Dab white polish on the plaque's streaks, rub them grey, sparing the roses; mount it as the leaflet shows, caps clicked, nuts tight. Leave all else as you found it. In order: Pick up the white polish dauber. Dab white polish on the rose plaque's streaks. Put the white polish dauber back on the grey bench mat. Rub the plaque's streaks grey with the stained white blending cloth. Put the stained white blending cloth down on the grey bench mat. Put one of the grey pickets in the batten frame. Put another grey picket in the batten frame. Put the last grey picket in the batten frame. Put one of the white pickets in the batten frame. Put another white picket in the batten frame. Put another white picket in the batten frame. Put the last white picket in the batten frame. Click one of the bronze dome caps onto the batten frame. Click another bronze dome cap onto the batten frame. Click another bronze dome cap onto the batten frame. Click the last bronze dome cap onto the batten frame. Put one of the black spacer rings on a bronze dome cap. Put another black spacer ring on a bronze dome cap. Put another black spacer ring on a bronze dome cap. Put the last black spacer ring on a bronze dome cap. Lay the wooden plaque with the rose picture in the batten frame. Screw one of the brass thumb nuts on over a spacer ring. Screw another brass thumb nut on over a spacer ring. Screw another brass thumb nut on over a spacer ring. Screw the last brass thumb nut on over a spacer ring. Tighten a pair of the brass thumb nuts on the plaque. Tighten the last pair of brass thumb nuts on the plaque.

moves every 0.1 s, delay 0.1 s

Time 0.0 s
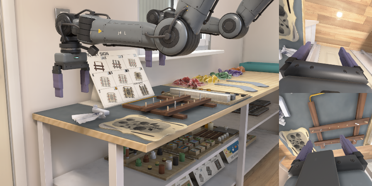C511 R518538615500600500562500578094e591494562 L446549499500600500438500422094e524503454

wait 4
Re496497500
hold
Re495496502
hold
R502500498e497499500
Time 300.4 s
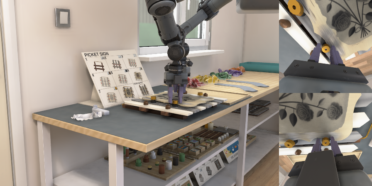C511 R552576651500600500410500543034e595469699 L539576588500600500597500525034e517472527

R500500500500442500500e494493500 L500501500500442500500
R500500500500441500500 L500501500500442500500
R500500500500441500500 L500500500500441500500e505511495
R500500499500441500500 L500500500500441500500e500500500
R499500500500442500500 L500500500500442500500e500499501
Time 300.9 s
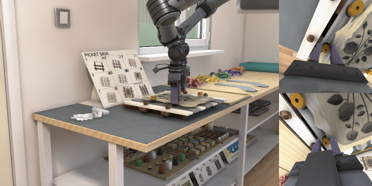C511 R552576651500600500422500437034e592465699 L539576588500600500520500598034e520481522

R500500501500442500500 L500500500500442500500e500500500
R501500500500441500500 L501500500500441500500e499498502
R500500500500441500500 L501500501500442500500e500501500
R500500500500442500500 L500499501500442500500e500500500
R500500500500442500500 L500500500500441500500e499498501
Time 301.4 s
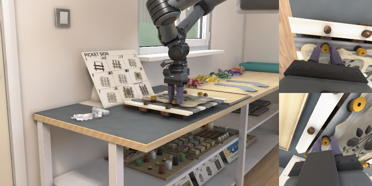C511 R552576651500600500522500403034e589462698 L539576588500600500421500561034e520481523

R500500500500441500500 L500500500500441500500e500501499
R500500500500441499500 L500500500500442500500e500500499
R500499500500442499500 L500500499500442500500e501501499
R499499500500443500478 L500500500500443500478e500500499
R500500500499451500500 L500500500500451499500
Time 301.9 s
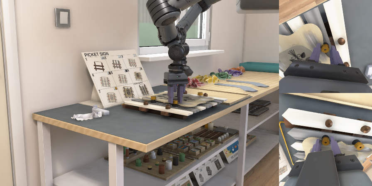C511 R552575651500600500597500477034e585458698 L539576588499600500410499456034e520481523

R500500500499463500500 L500500500500462500500e502506497
R500500501500479500500 L500500500500479500500
hold
L499500499500499500500
hold
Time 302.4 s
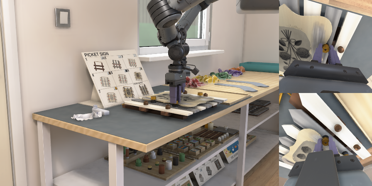C511 R552576651500600500597500523023e583456697 L539576588500600500440500420023e520483522

hold
hold
R500500499500515500500 L500500499500515500500
R500500499500531500500e502503500 L499500499500532500500
R500500499500545500500 L499500499500545500500
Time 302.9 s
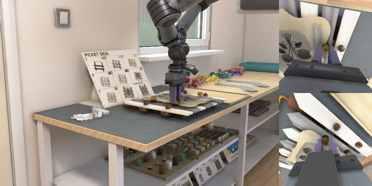C511 R552576651500600500600500507023e583456697 L539576588500600500428500431022e520482522

R500500499500554500500 L499500499500554500500
R500500499500557500500 L499500499500558501500e494481510
R500500499500558500500 L499500499500559501500
R499500499500558500500 L499500499500559501500
R499500500500558500500e504506501 L499500499500559501500e496479513
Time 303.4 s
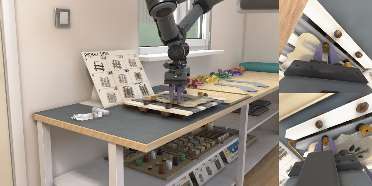C511 R552576651500600500557500418022e587460698 L539576588500600500403500526022e517474526

R499500500500559500500 L499500499500559501500
R499500500500559500500 L499500499500559501500
R499500500500558500500 L499500499500559501500e500478517
R499500500500558500500 L499500499500559501500
R499500500500559500500e503505500 L499500499500559501500e502483513
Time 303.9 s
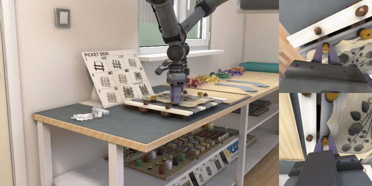C511 R552576651500600500452500412022e591464699 L539576588501600500481500598022e516462533

R499500500500559500500 L499500499500559501500e501493506
R499500500500558500500 L499500499500559501500e501499503
R500500500500558500500 L499500499500559501500e500499501
R500500500500559500500 L499500499500559500500e500501500
R500500500500559500500 L499500499500558500500e500500500
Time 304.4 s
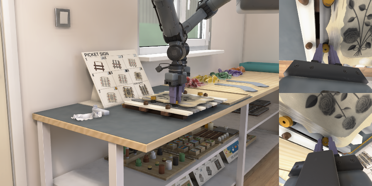C511 R552576651500600500400500505022e593467699 L539576588500600500580500560022e516458537

R500500500500558500500 L499500499500558500500e500499500
R500500500500558500500 L499500499500559500500e500499501
R500500500500558500500 L499500499500559501500e500500500
R500500500500559500500 L499500499500558501500e500501499
R500500500500559500500 L499500499500558500500e500502499
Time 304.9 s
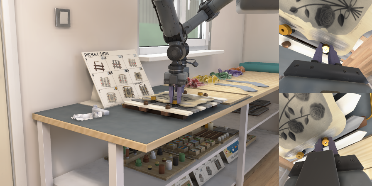C511 R552576651500600500461500592022e596470698 L539576588500600500589500454022e516458537

R500500500500557500512 L499500499500557500512e500501500
R500500500500548500500 L499500499500549500500e500503499
R500500500500535500500 L499500499500535500500
R500500500500506500500 L499500499500506501500
R500500500500477500500 L501500500500477500500
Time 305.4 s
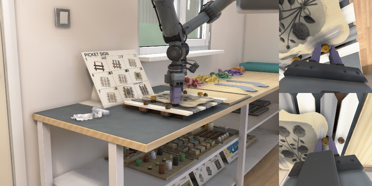C511 R552576651500600500542500591023e598473698 L539576588500600500525500403034e516458537

R500500500500457500500 L501500501500457500500
R500500499500446500500 L500500501500446500500
R500500500500442500500e494493501 L500500500500442500500
R500500500500441500500 L500500500500441500500
R500499500500441500500 L500500500500441500500
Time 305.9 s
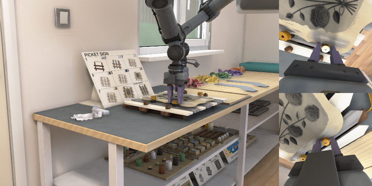C511 R552576651500600500454500589034e596471698 L539576588500600500592500461034e516466531

R500500500500442500500 L500500500500442500500e503517490
R500500500500442500500 L500500500500442500500
R500500500500441500500e493492500 L500500500500441500500
R500500499500441500500 L500500500500441500500
R499500500500442500500 L500500500500442500500
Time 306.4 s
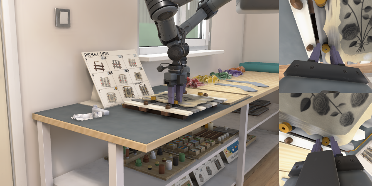C511 R552576651500600500400500498034e594467699 L539576588500600500575500566034e518476525

R500500500500442500500 L500500500500442500500e504511496
R500500500500441500500 L501500500500442500500e500500501
R500499500500441500500 L500500500500442500500e499497503
R500499500500442500500 L500500500500441500500e501500501
R501500500500442500500 L500500500500441500500e501501501
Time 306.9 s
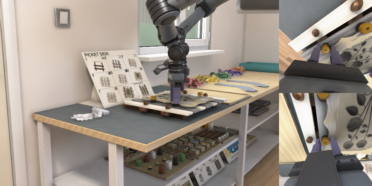C511 R552576651500600500458500409034e591464699 L539576588500600500474500597034e519480522

R500500500500441500500 L500500500500442500500e500500501
R500500500500441500500 L500500500500442500500e500500501
R500500500500442500500 L500500500500441500500e500499501
R500500500500442500500 L500500500500441500500e500500501
R500500500500441500500 L500500500500442500500e500499501
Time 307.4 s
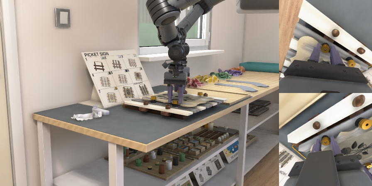C511 R552576651500600500563500423034e587461698 L539576588499600500402499518034e520481523

R500500500500441500500 L500500500500442499500e500500500
R499500500500443500478 L500500500500443499478e501502500
R500500500500452500500 L500500500500451500500
R500499500500463500500e493492498 L500500500500462500500
R501500500500479499500 L500500500500479500500
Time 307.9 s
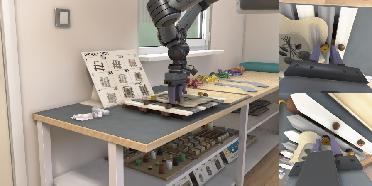C511 R552576651500600500599500513034e584457697 L539576588500600500432500427033e520482522

R499500500
hold
hold
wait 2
R500500500500514500500 L499500499500514500500
R500500500500531500500 L499500499500531500500e495489504
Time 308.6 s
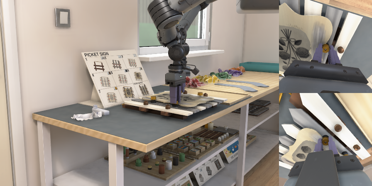C511 R552576651500600500597500525022e582455697 L539576588500600500441500419023e521484522

R500500500500544500500 L499500500500544500500
R500500500500552500500 L499500500500553500500
R500500500500556500500 L499500500500557501500e493481509
R500500500500557500500 L499499500500558501500
R500500500500557500500 L499499500500558500500
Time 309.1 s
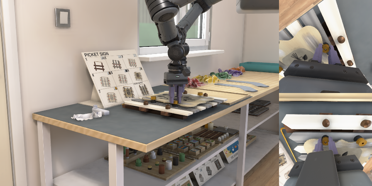C511 R552576651500600500583500444022e586459698 L539576588500600500401500489023e518476525

R500500500500557500500e505505501 L499499500500558500500e496480512
R500500500500557500500 L500499500500558501500
R500500500500557500500 L500499500500558501500
R500500500500557500500 L500499500500557500500e499478515
R500500500500557500500 L500499500500557500500
